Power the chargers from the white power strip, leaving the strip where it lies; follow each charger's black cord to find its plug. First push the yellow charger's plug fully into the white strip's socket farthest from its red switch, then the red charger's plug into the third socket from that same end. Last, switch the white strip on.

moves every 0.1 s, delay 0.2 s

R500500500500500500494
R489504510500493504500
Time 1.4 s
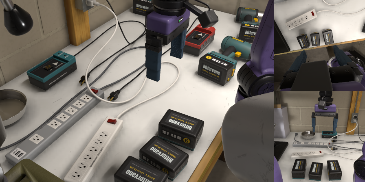C539 R514595388500600500555500583094e581539400

R473511524500483510487
R463516534499477514500
R460517536499475515481
R460516536500475516500
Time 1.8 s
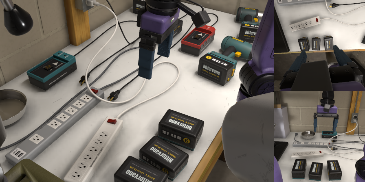C539 R507599395490600499540505591082e580539401

R460516535500475516494
R461516535499475516500
R461515535500475516494
R461515536500475516500
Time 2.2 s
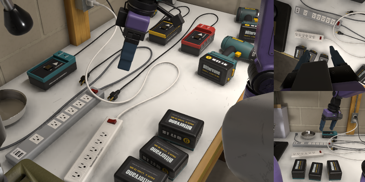C539 R489606410470595490502511599069e573539404

R461515535500475516493
R461515535500476516500
R462515534499475516494
R463515533499475516500
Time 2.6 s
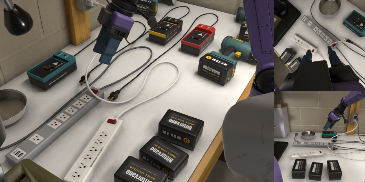C539 R473613426456586475462508592056e560544414

R463515533499476516494
R465515532499477515500
R470515530500479514500
R475515527500481512494
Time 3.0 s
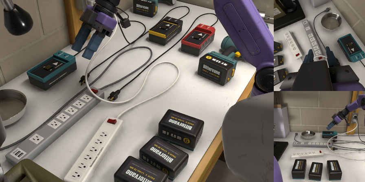C539 R457619441450575456431497572044e543558430

R482515523499486509500e471545523
R487516520499489507500e475540517
R492517519499491505497e479542514
R503525519499495502500e490536514
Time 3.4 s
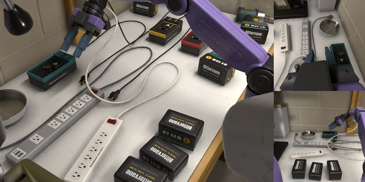C539 R447626452453566442416485552038e528579443

R513532521498499499496e501528514
R517534522498500498500
R516531518498500497500
R509519510
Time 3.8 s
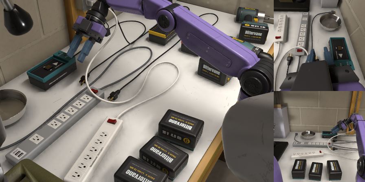C539 R450638461455564438413484546031e523595449

hold
hold
R500501500
R501509500499502497500
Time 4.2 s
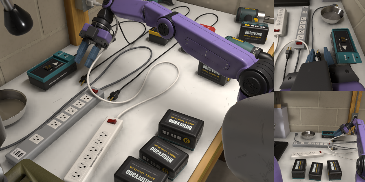C539 R453644465457564437412487546031e524602452

R502518499497504495500
R502522498496505494500
R502521499496505494500
R501518499497504495500
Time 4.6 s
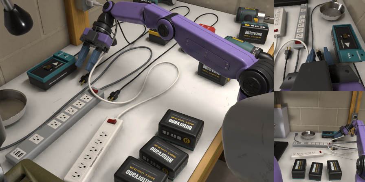C539 R454650464458564436414493550031e524603452

R501515499498502497500
R500512499
R500509500
R500506500
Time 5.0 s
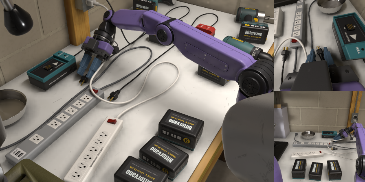C539 R454657464459564436416500554031e524608453

hold
hold
R500501500500501500469
hold
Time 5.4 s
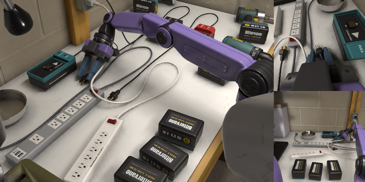C539 R454659464459565436416500554031e523610452

R500500501
hold
hold
hold
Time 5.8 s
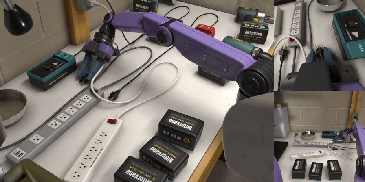C539 R454659464459565436416500555021e524609453

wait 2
R493481491502497504500
R486462483504494507500
R483455480505493507500
R485456480505494507500
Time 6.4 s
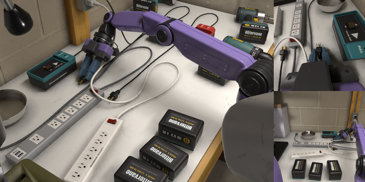C539 R452653461458564436415496552021e523601451

R486458477505496506500
R488461474505498502500
R493473468505504494500
R498485462506510488500
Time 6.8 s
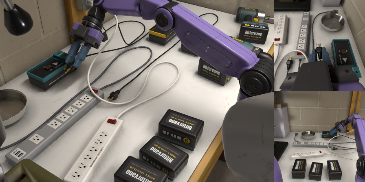C539 R446637453457565438412485545021e522590446

R503494458507514483500
R507500455507517478500
R509505454506519476500
R510507455506520476500
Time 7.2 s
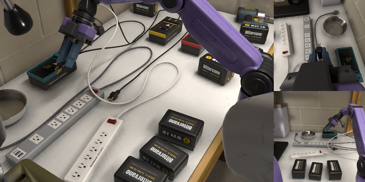C539 R445629438461577450417494555021e523571432

R511507456506520475500
R511507455506520475500
R512507455506520476500
R512506455505521476500
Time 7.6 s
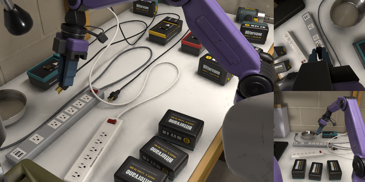C539 R449631417480592466439515577021e522561415

R512505455505521476500
R512506455506520476500
R511507457506519476500
R510506459506519477500
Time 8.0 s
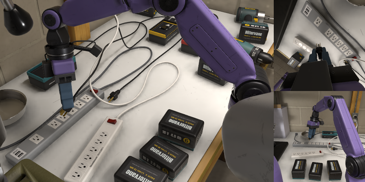C539 R455634395510597477477524594021e512562397

R510506460505518479500
R509507462505516480500
R508509466505515481500
R507512468505514482500
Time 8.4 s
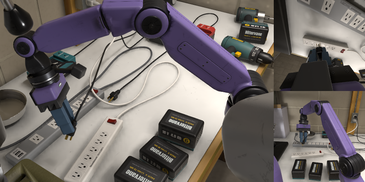C539 R459637379534592479508519598021e505568389

R505515472505513483500
R503518475505511484500
R502514484504508490500
R501506493502503496500
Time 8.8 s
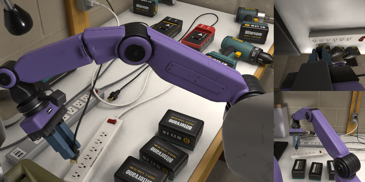C539 R462642365554581477532506595021e497578380

hold
hold
R499500500
R498501500
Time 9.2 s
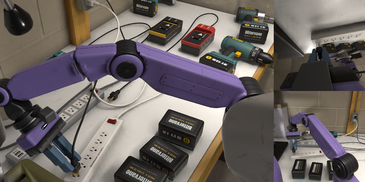C539 R462646361560576475538500592021e493584378

R499504500
R500508500
R500510500
R500510500
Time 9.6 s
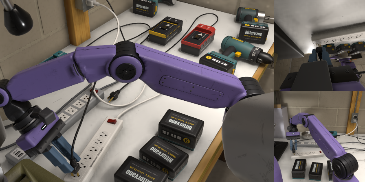C539 R462647361559577475538500592021e493585378

R500508500
R500506500
R500507500
R500510500
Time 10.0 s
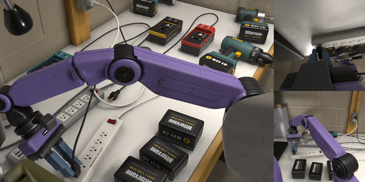C539 R462650361560576475538500592021e492587378

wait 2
R500505499
R500502499501500501512
R500501499
hold
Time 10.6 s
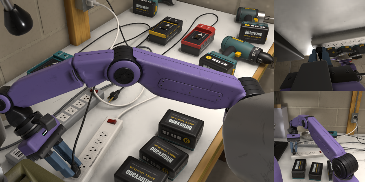C539 R462651361560576475538500592021e492588378

hold
hold
hold
R492489504502501506500
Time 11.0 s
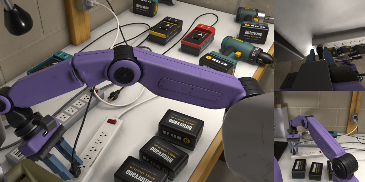C539 R462651361560577476538500592033e492587377

R484478507505501513500
R481469509507501516500
R482464508507500516500e515474502
R488458505506500515500e519472502
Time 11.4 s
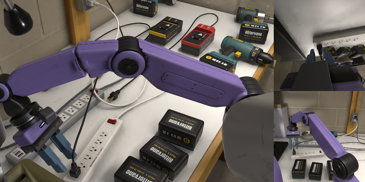C539 R457645362549585479539500592033e494582378

R496455503505499514500
R505457510502494516500
R512463520498488518500
R516480533496483520500
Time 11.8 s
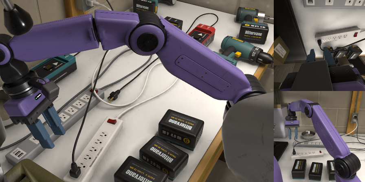C539 R453626365528595487537501593033e503569378

R518497543495480521500
R519506547494479520500
R519509546494480519500
R518511545494480519500
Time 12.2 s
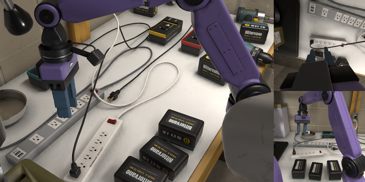C539 R461619381501599485509515598033e524552389

R518512545494480518500
R519512545494480518500
R519512545494480518500
R518512544495481518500
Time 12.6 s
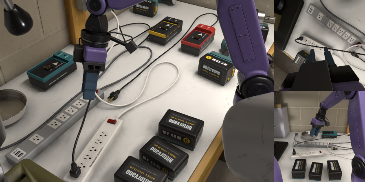C539 R469624401480594473474522594033e541546403

R516512542495481518500
R515514541495481518500
R514516539495482518497
R511519536495483516497
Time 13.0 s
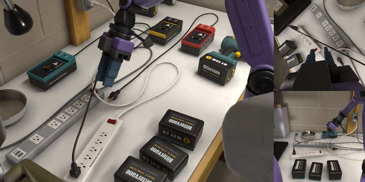C539 R477630420465583457443518581033e549547417

R506523533496484515500
R502527530496485515500
R501528526497487513500
R501518516498492508500
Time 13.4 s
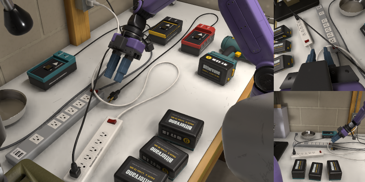C539 R481639435459570441422507562030e547556433

hold
hold
R500500500501500500500
hold
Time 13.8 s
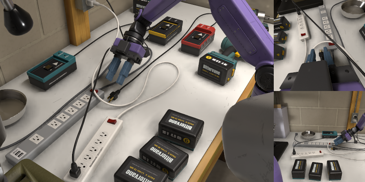C539 R481645441458564435416500554030e544566443

R500501499
R499509499
R499517500
R500521500
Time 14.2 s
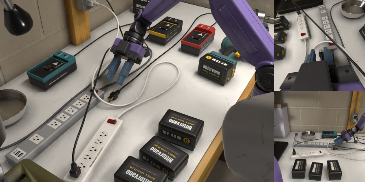C539 R481646441458564436416500554030e544566443

R500521500
R500517500
R500512500
R500510500
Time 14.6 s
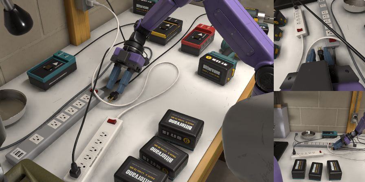C539 R481655441458564436416500554030e541571445

R500509500
hold
hold
R500500500500500500470
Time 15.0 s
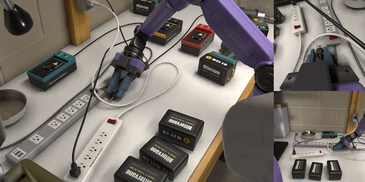C539 R481659441458564436416500554030e540573446

hold
hold
hold
hold
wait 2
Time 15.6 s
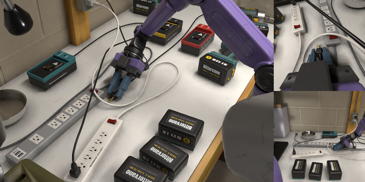C539 R481659441458564436416500554021e540573446

hold
R501482494500501498500
R501464487501503495500
R500460480503506491500
R499466475504509486500
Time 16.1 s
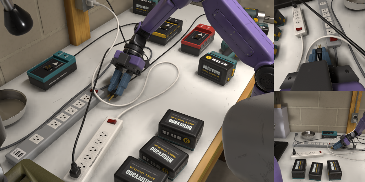C539 R481653439459565437417501556021e540571445

R498476469506512480500
R497484464507515477500
R497489463508517475500
R497491464508518474500
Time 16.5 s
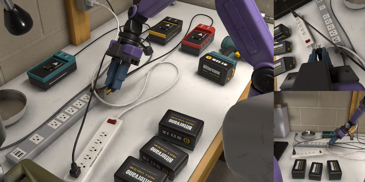C539 R480640427468579448429516568021e544556430

R497492464508518474500
R498493464507518475500
R498493464507518475500
R498492464508518474500
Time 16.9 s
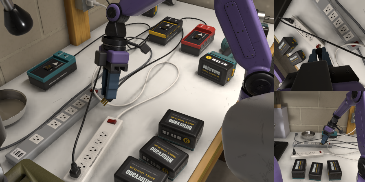C539 R479636409493594466462529588021e539549411

R499492463508518474500
R499493463508518474500
R497493462508518474500
R496493462508517475500
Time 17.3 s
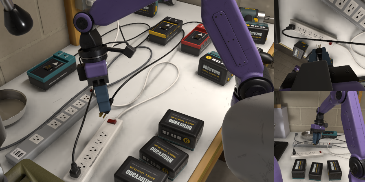C539 R479633395519595475494527596021e531550402

R494497464508517475500
R491502467507516477500
R488510475505513481500
R486517484504510486500
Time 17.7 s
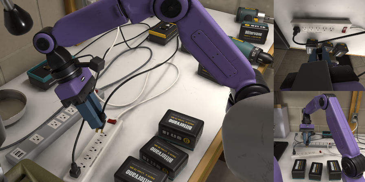C539 R476631379548585477526511596021e515559391

R487522493502506493500
R489523499501502498500
R490524501
R492524501500500500500
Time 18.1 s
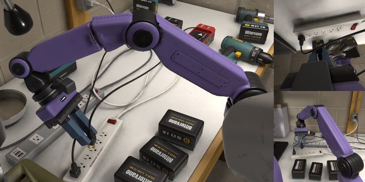C539 R470638374559577475539500592021e501572387

R495515500
R498506500
hold
hold
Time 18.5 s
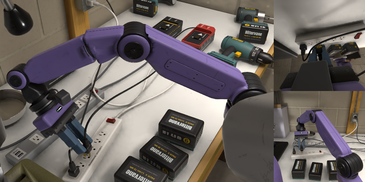C539 R467645374559576474540500592021e497579387

hold
hold
hold
hold
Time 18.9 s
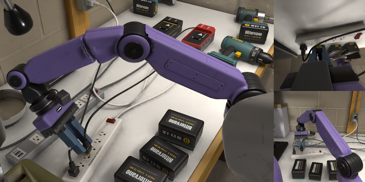C539 R467646374559577474540500592021e497579387

hold
hold
R500503501
R499505501
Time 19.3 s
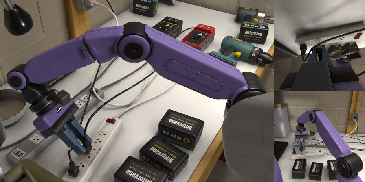C539 R467646374559577474540500592021e497579387

R499509501
R500512501
R501513501
R500513501
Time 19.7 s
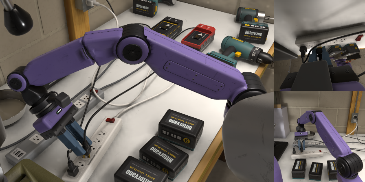C539 R467648374559576474540500592021e497580387

R500511500
R500510501
R500511501e500506503
R499513502
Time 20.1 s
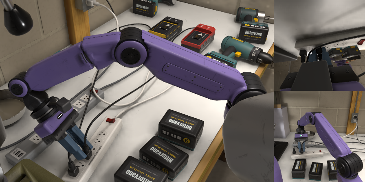C539 R467651374560576474539501592021e496582387

hold
hold
hold
R499507503
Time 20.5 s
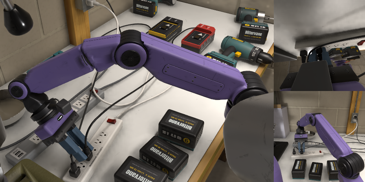C539 R468652373561575474538501592021e496584387

R499503503
R499501503
R500500503
R501500502
hold
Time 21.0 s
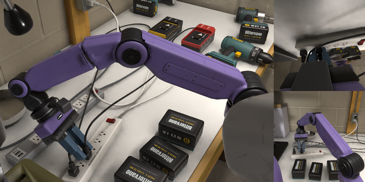C539 R467651374559576474539501592021e496583388

hold
hold
R500495501
R500489501
R500489502
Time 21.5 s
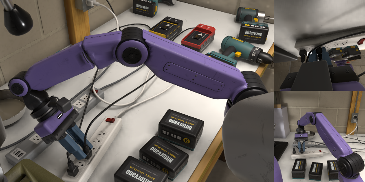C539 R467651374559577474539500592021e496582388

R499493502
R499496501
hold
hold
